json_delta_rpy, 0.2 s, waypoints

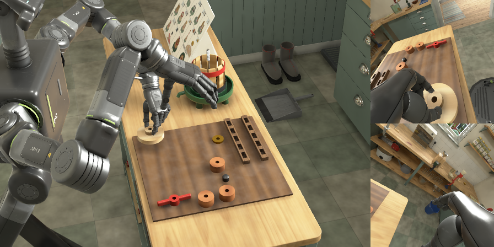R 457 -204 514, 7 -5 -100, 99 9 7, 96, tips 15 -12 123, 21 106 124, 4 106 125, -13 107 122, -28 104 102. L 297 242 80, -21 -15 -97, -59 81 0, 15, tips 15 -27 124, 15 -70 125, 6 -44 64, -10 -41 57, -21 -40 52. Base. Camera 524 -1361 1357, -5 79 -62, 100 4 -4

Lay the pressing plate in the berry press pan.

{"right": {"position": {"x": -0.3, "y": -0.2, "z": 0.1}, "rotation": {"roll": 0.2, "pitch": -0.2, "yaw": -0.3}, "thumb": {"thumb_x": -0.1, "thumb_y": 0.0, "thumb_z": 0.0}}, "left": {"position": {"x": 18.0, "y": 28.2, "z": 26.5}, "rotation": {"roll": 0.1, "pitch": -0.1, "yaw": 0.0}, "grip": 0.01, "thumb": {"thumb_x": 1.1, "thumb_y": -14.2, "thumb_z": -3.8}, "index": {"index_x": 1.4, "index_y": 14.3, "index_z": -4.2}, "middle": {"middle_x": 0.0, "middle_y": -1.0, "middle_z": -1.6}, "ring": {"ring_x": 0.0, "ring_y": -0.1, "ring_z": -0.3}, "little": {"little_x": 0.4, "little_y": 0.0, "little_z": 0.0}}}
